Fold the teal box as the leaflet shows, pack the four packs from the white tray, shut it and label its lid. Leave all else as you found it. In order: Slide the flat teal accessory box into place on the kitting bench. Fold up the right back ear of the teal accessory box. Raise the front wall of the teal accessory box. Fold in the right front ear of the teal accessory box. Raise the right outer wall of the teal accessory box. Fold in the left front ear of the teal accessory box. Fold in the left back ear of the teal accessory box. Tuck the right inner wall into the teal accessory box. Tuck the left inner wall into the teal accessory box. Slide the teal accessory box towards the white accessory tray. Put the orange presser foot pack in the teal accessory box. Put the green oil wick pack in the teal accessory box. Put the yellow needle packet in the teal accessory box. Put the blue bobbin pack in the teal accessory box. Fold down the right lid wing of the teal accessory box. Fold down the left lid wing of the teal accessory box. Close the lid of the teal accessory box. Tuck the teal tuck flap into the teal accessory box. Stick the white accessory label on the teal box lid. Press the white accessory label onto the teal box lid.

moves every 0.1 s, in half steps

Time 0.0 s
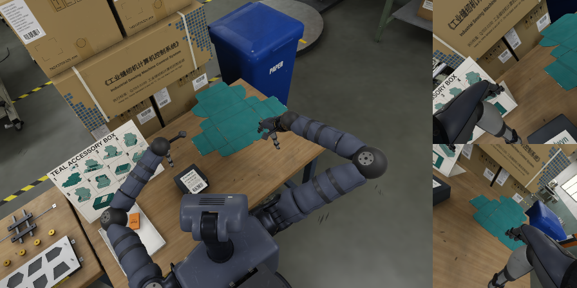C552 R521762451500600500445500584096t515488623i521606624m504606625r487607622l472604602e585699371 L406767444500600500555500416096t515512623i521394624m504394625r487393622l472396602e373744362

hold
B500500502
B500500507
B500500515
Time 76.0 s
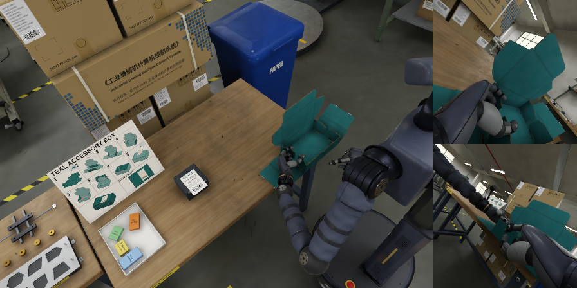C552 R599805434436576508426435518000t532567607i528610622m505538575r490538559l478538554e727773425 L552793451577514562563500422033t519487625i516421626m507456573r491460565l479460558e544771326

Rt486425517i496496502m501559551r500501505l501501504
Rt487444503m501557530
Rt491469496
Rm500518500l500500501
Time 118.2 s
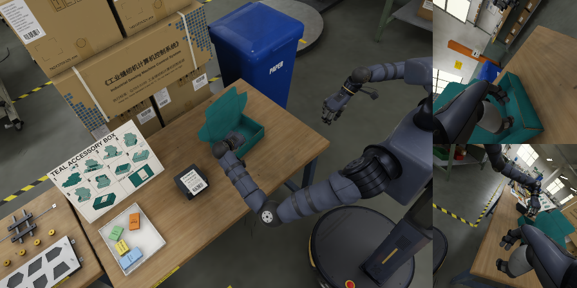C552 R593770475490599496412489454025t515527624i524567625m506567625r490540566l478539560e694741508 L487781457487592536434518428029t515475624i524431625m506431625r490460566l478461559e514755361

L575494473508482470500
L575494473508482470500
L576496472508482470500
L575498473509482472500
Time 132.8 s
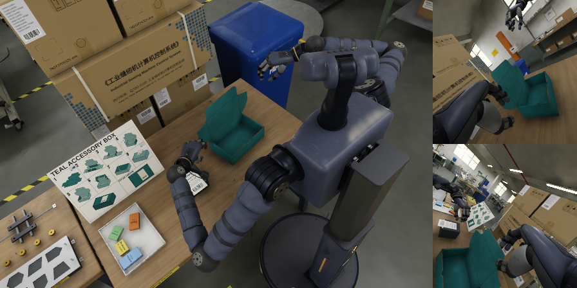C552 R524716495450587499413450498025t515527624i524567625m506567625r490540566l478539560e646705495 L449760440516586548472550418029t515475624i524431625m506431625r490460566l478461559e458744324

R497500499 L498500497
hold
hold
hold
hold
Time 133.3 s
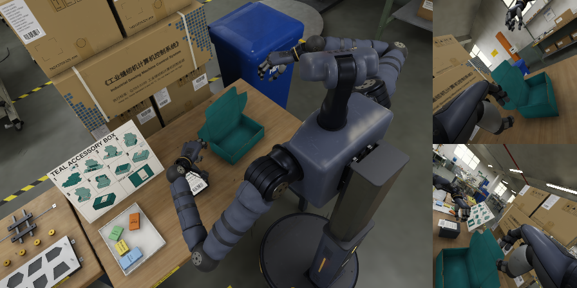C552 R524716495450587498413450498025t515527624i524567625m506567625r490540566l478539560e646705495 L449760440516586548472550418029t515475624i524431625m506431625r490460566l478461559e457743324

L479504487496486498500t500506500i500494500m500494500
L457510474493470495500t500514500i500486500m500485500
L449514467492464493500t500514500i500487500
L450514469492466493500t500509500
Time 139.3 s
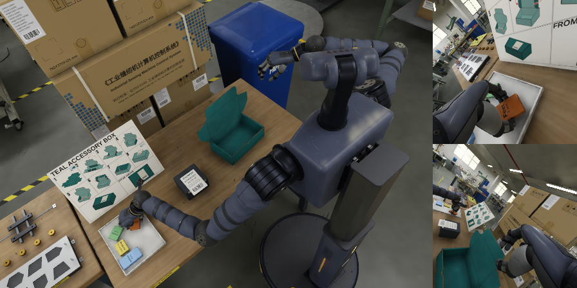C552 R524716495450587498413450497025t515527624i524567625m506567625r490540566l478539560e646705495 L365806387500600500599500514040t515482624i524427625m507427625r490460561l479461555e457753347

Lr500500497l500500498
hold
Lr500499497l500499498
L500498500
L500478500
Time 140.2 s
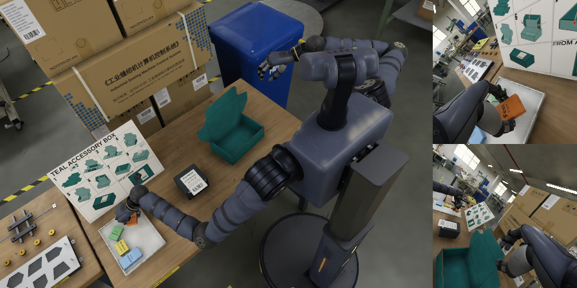C552 R524716495450587498413450497025t515527624i524567625m506567625r490540566l478539560e646705495 L366793388500600500599500512040t515482624i523427625m506427625r490459557l479459551e456752344

L565440541500516500500e511502475
L580454551500522500500
L584462554499524498500
L587470556501526497500
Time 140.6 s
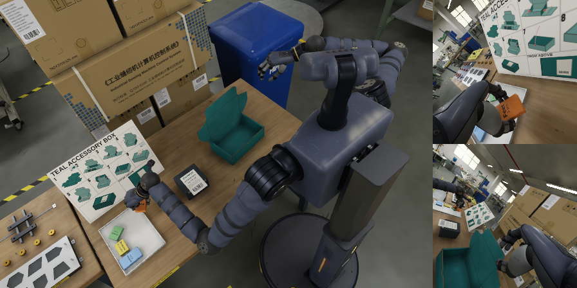C552 R524716495450587498413450497025t515527624i524567625m506567625r490540566l478539560e646705495 L382782398499600500600501497040t515482624i523427625m506427625r490458556l478458551e460753339

L588474558501526497500
L588476558499526498500
L588480558500526500500
L588482558502526499500
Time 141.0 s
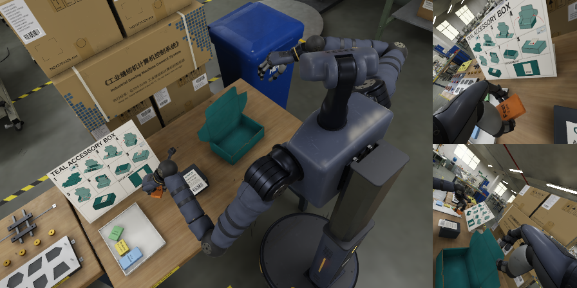C552 R524716495450587498413450497025t515527624i524567625m506567625r490540566l478539560e646705495 L401776411499600500598501478040t515482624i523427625m506427625r490458556l478458551e463756339

L588482558501526497500
L588484561501528497500e503506517
L588486561500528500500e502508520
L587488559500526500500e504510528
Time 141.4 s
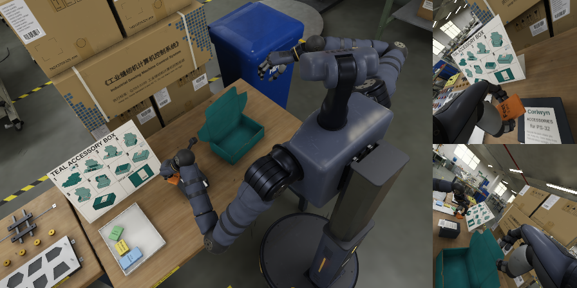C552 R524716495450587499413450497025t515527624i524567625m506567625r490540566l478539560e646705495 L420773424499600500591500459040t515482624i523427625m506427625r490458556l478458551e465758343

L587488559502526499500
L588492561501526497500
L588496561500526500500
L586498562500526500500
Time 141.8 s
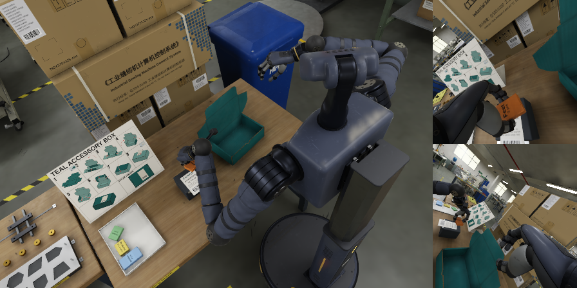C552 R524716495450587499413450497025t515527624i524567625m506567625r490540566l478539560e646705495 L439771437500600500581500442040t515482624i523427625m506427625r490458556l478458551e467761351

L585498564500528500500
L585498564499528498500
L585500564501526497500
L582502566502526499500
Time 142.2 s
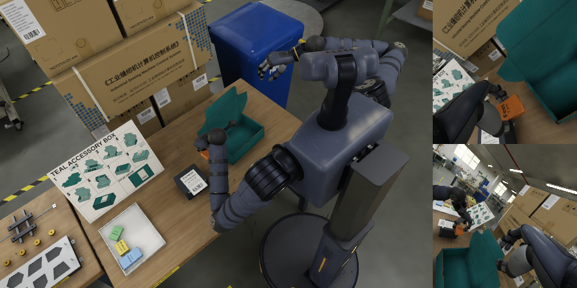C552 R524716495450587499413450497025t515527624i524567625m506567625r490540566l478539560e646705495 L457771451500600500568500426040t515482624i523427625m506427625r490458556l478458551e470763363

L581504569502526499500
L579506570500528500500
L577510571500528500500
L576514572502526499500
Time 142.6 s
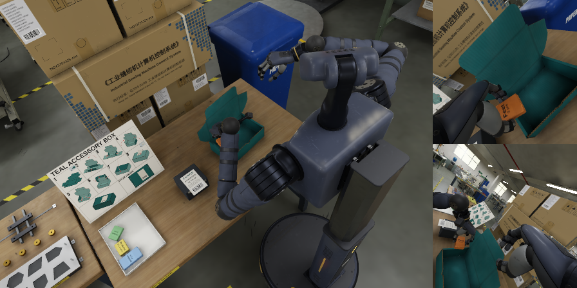C552 R524716495450587499413450497025t515527624i524567625m506567625r490540566l478539560e646705495 L474773467500600499551500414040t515482624i523427625m506427625r490458556l478458551e475764377

L573516576502524499500t502488498r500499499e503486558
L568520579502526499500e476468562
L560526581500526500500e479466560
L547540582500522500500e502476556
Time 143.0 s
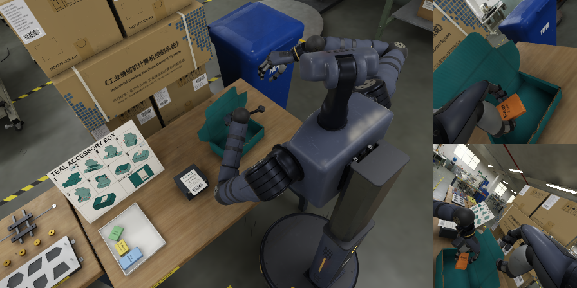C552 R524715495450587499413450497025t515527624i524567625m506567625r490540566l478539560e646705495 L489778484499600499534500406040t516482624i523427625m506427625r490457556l478458551e473759390

L535548577502518499500
L517532546501512497500
L503510514
hold
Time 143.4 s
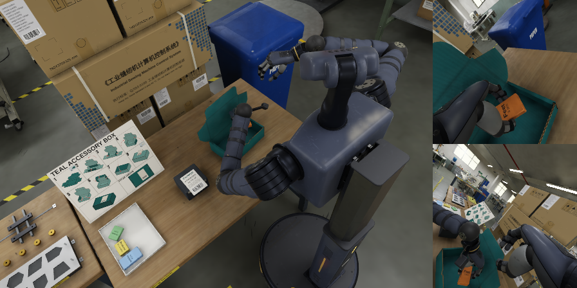C552 R524716495450587498413450497025t515527624i524567625m506567625r490540566l478539560e646705495 L494784495500600499525499403040t516482624i523427625m506427625r490457556l478458550e476757397

L498500497
Lt500487498m500505499
hold
L500516500
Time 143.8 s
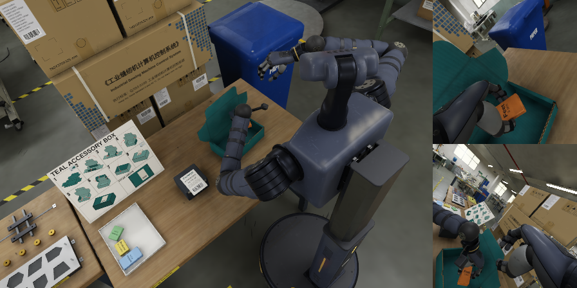C552 R524716495450587498413450497025t515527624i524567625m506567625r490540566l478539560e646705495 L494784495500600500525500403040t516482624i523427625m507427625r490457556l478458550e476757397

L500544500
L501564497
L501570497
L499564498
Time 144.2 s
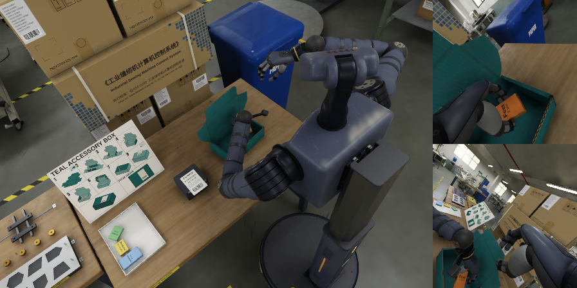C552 R524716495450587498413450497025t515527624i524567625m506567625r490540566l478539560e646705495 L494796494500600499525499403040t515482624i523427625m507427625r490457556l478458550e478759394

L500550500
L500538500
L502530499
L499518498
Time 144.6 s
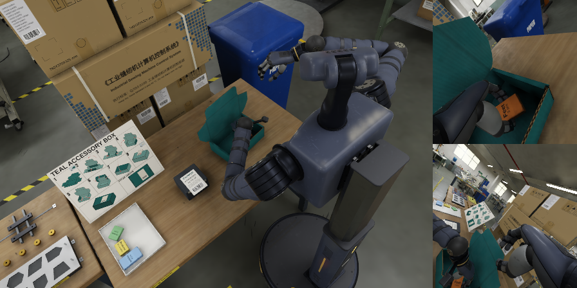C552 R524716495450587498413450497025t515527624i524567625m506567625r490540566l478539560e646705495 L494806494500600499525499403040t515482624i523427625m507427625r490457556l478458550e480761393

L499506498
hold
L500502500
hold
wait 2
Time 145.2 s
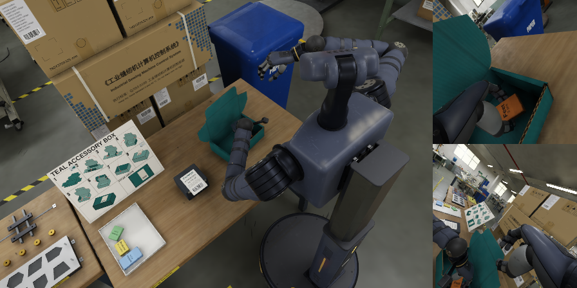C552 R524716495450587498413450497025t515527624i524567625m506567625r490540566l478539560e646705495 L494806494500600500525500403040t515482624i523427625m507427625r490457556l478458550e480761392

Lt500494499i500503499m500503499
Lt500499500i500501500m500501500
Lt500501500i500498500m500498500
Lt500502500i500497500m500497500
Lt500503500i500496500m500495500
Lt500507500i500490500m500491500r500501502l500501501
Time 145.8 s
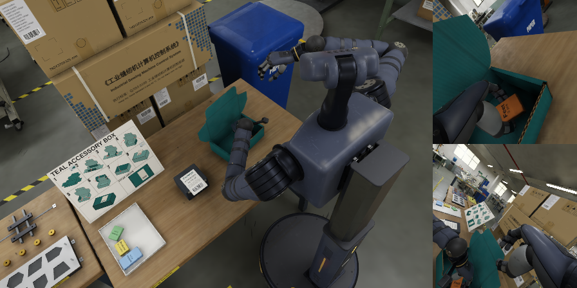C552 R524716495450587498413450497025t515527624i524567625m506567625r490540566l478539560e646705495 L494807494500600500525500403045t515485624i524425625m507424625r490457556l478458550e480761392

Lt500509500i500488500m500489500r500502506l501502505
Lt500506500i500489500m500490500r500501504l500501504
Lt500501500i500493500m499493500r500503504l501502504
Lt500498500i500497500r500501505l500501504
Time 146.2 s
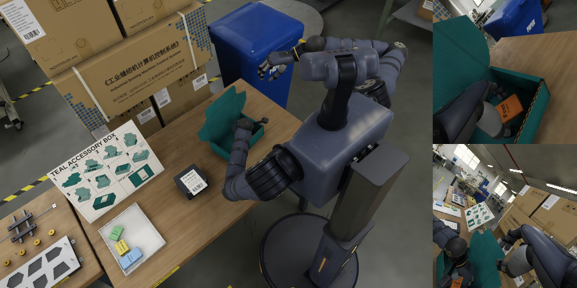C552 R524716495450587498413450497025t515527624i524567625m506567625r490540566l478539560e646705495 L494807494500600500525500403064t515492624i524412625m506414625r490459561l478460555e480761392

L500476500i500502500l501501504
L500430500i500504500m500499501r500499503
L497398499i500504500m500503500r500500502l500500502e477482516
L496392493500498500500m501504500r500500501e475480517
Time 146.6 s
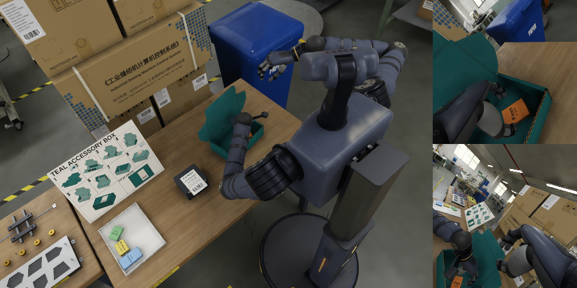C552 R524716495450587498413450497025t515527624i524567625m506567625r490540566l478539560e646705495 L494794494500600500525500403062t515491624i523415625m506412625r490460565l479461559e478759394

L485416469500494500500e474490494
L468452435500490500500m500502500e468504456
L449480411500488500500
L436490408500486500500
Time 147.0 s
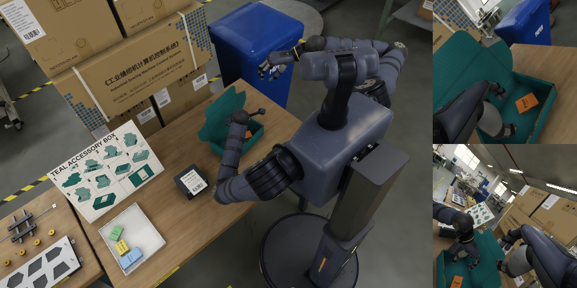C552 R524716495450587498414450497025t515527624i524567625m506567625r490540566l478539560e646705495 L488781482500600501531501405060t515490624i523416625m506416625r490460566l478461560e471759386

L428496414497484499500
L423498422497484499500
L421500426498484501500
L418500425500484500500
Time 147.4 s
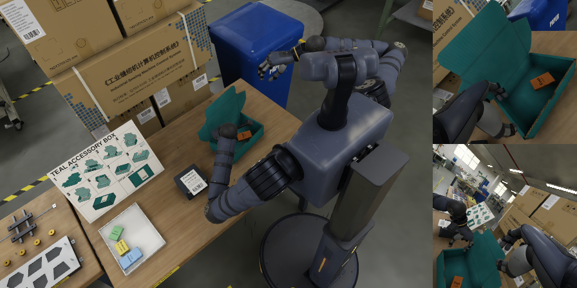C552 R524716495450587498413450497025t515527624i524567625m506567625r490540566l478539560e646705495 L471780464500600500543500410060t515490624i523416625m506416625r490460566l478461560e464759368

L416500426500484500500
L415500429498484501500e467472422
L415500431498482501500
L414500434500482500500
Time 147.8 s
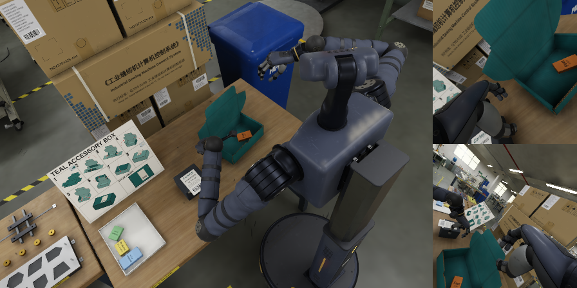C552 R524715495450587498413450497025t515527624i524567625m506567625r490540566l478539560e646705495 L453780449500600500554500416060t515490624i523416625m506416625r490460566l478461560e457753350

L414504434500484500500
L411504433500484500500
L409504434500484500500
L410504436500484500500
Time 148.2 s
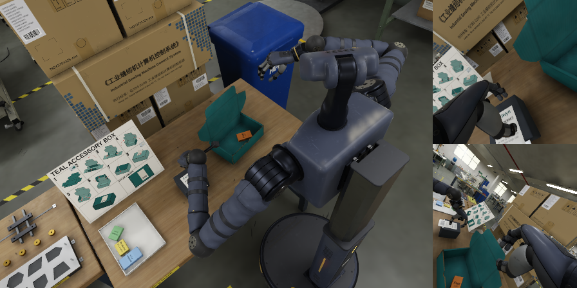C552 R524716495450587498413450497025t515527624i524567625m506567625r490540566l478539560e646705495 L434781434500600501564500423060t515490624i523416625m506416625r490460566l478461560e453745335

L411506438498484501500
L410506439498484501500
L410506439500484500500
L410506439500484500500
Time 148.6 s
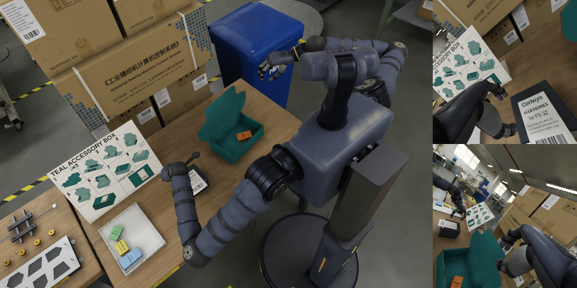C552 R524716495450587498413450497025t515527624i524567625m506567625r490540566l478539560e646705495 L414782420500600500572500431060t515490624i523416625m506416625r490460566l478461560e451737325

L408508440500482500500
L408508440500482500500
L408508440498484501500
L408510440498484501500
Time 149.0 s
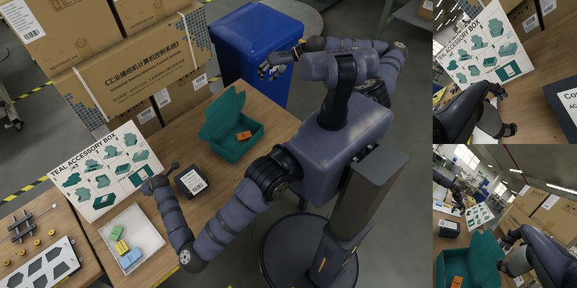C552 R524716495450587498413450497025t515527624i524567625m506567625r490540566l478539560e646705495 L394784407501600500581499441060t515490624i523416625m506416625r490460566l478461560e450731320

L409510441501484502500e489482497
L409510441501484502500
L408512440498484501500
L407514442498484501500
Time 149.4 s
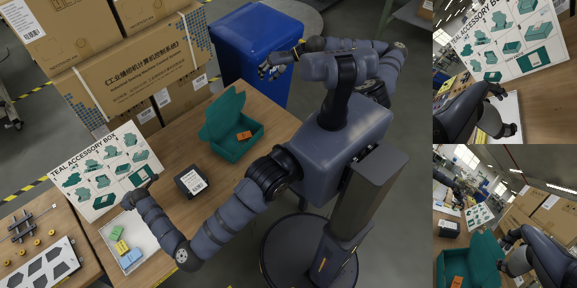C552 R524715495450587499413450497025t515527624i524567625m506567625r490540566l478539560e646705495 L374786393501600500587500451060t515490624i523416625m506416625r490460566l478461560e448728321

L408516444500484500500
L410516443501484502500
L409522441499484503500
L410528443499484503500
